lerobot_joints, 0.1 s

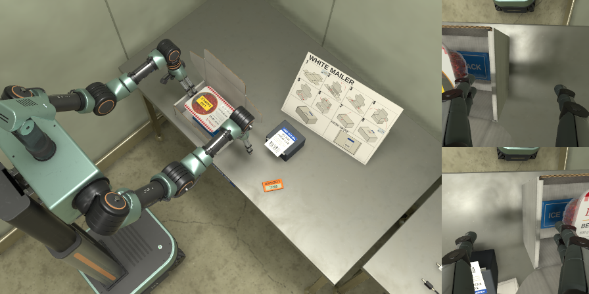R joints 42 -4 53 5 -93 -87, 636 -168 907, 3 14 -99, 0 99 14, 126, tips 0 -75 145, 12 73 146, -12 74 147. L joints 42 -4 54 5 -93 -86, 634 163 907, 3 -15 -99, -1 99 -15, 126, tips 0 76 145, 12 -74 146, -12 -74 146. Torso joints 808. Base. Camera 97 -760 2672, 24 32 -92, 74 -67 -4
{"right_j1.pos": 42.5, "right_j2.pos": -3.8, "right_j3.pos": 53.0, "right_j4.pos": 5.4, "right_j5.pos": -93.4, "right_j6.pos": -86.9, "right_grip.pos": 100, "right_thumb_x.pos": 0.0, "right_thumb_y.pos": -74.8, "right_thumb_z.pos": 145.1, "right_index_x.pos": 11.5, "right_index_y.pos": 73.2, "right_index_z.pos": 146.3, "right_middle_x.pos": -11.5, "right_middle_y.pos": 74.0, "right_middle_z.pos": 146.7, "left_j1.pos": 41.6, "left_j2.pos": -4.3, "left_j3.pos": 54.3, "left_j4.pos": 5.1, "left_j5.pos": -93.4, "left_j6.pos": -85.8, "left_grip.pos": 100, "left_thumb_x.pos": 0.0, "left_thumb_y.pos": 75.6, "left_thumb_z.pos": 145.1, "left_index_x.pos": 11.5, "left_index_y.pos": -74.4, "left_index_z.pos": 146.5, "left_middle_x.pos": -11.5, "left_middle_y.pos": -74.4, "left_middle_z.pos": 146.4, "t1.pos": 807.7, "forward.pos": 0.0, "left.pos": 0.0, "turn_left.pos": 0.0}

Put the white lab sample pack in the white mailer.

{"right_j1.pos": 42.6, "right_j2.pos": -5.0, "right_j3.pos": 49.1, "right_j4.pos": 2.5, "right_j5.pos": -89.2, "right_j6.pos": -87.1, "right_grip.pos": 100, "right_thumb_x.pos": 0.0, "right_thumb_y.pos": -75.1, "right_thumb_z.pos": 144.9, "right_index_x.pos": 11.5, "right_index_y.pos": 80.9, "right_index_z.pos": 143.1, "right_middle_x.pos": -11.5, "right_middle_y.pos": 83.4, "right_middle_z.pos": 142.2, "left_j1.pos": 42.3, "left_j2.pos": -5.5, "left_j3.pos": 49.4, "left_j4.pos": 2.0, "left_j5.pos": -89.3, "left_j6.pos": -85.9, "left_grip.pos": 100, "left_thumb_x.pos": 0.0, "left_thumb_y.pos": 75.5, "left_thumb_z.pos": 145.2, "left_index_x.pos": 11.5, "left_index_y.pos": -79.0, "left_index_z.pos": 144.4, "left_middle_x.pos": -11.5, "left_middle_y.pos": -86.1, "left_middle_z.pos": 140.7, "t1.pos": 807.9, "forward.pos": -0.1, "left.pos": 0.2, "turn_left.pos": 0.0}
